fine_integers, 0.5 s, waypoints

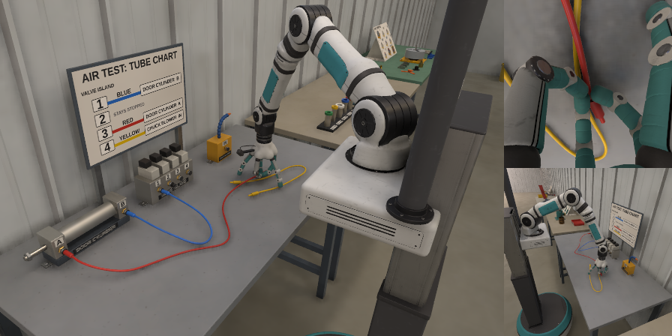R 519 -264 13, -2 1 -100, 4 -100 -1, 5, tips 0 -14 130, 89 -29 145, 11 3 133, -5 -4 133, -90 -29 145. Base. Camera -104 882 771, 44 -75 -49, -85 -52 3
51942,-26380,1296,-31349,-566,312,500,0,-1365,12983,8947,-2886,14505,1083,289,13259,-541,-387,13314,-8991,-2918,14467,0,0,0

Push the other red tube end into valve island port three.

51852,-26343,2588,-31408,-545,-23,1474,0,-1521,13289,10973,-3594,13113,1003,1136,13238,-962,1379,13278,-11272,-3624,12996,-12,-4,-1
